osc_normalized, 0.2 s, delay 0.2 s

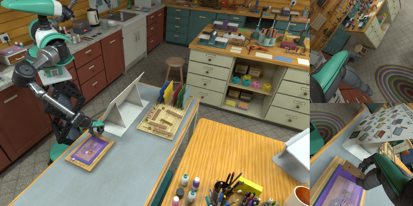R 44 -600 76, 0 -11 -99, 89 44 -5, 21, tips 15 27 124, 24 62 126, 6 64 125, -10 43 55, -22 42 50. L 508 224 585, 0 0 -100, -100 0 0, 96, tips 15 12 123, 21 -106 124, 4 -106 125, -13 -107 122, -28 -104 102. Base. Camera -153 -1488 977, 45 65 -61, 82 -57 1

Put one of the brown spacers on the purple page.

[0.000, 0.001, -0.116, 0.000, 0.000, 0.000, 0.94, 0.000, 0.000, 0.000, 0.000, 0.000, 0.000, 0.000, 0.000, 0.000, 0.000, 0.000, 0.000, 0.000, 0.000, 0.000, 0.000, 0.000, 0.000, 0.000, 0.000, 0.000, -1.00, 0.000, 0.000, 0.000, 0.000, 0.000, 0.000, 0.000, 0.000, 0.000, 0.000, 0.000, 0.000, 0.000, 0.000, 0.000, 0.000, 0.000, 0.000]
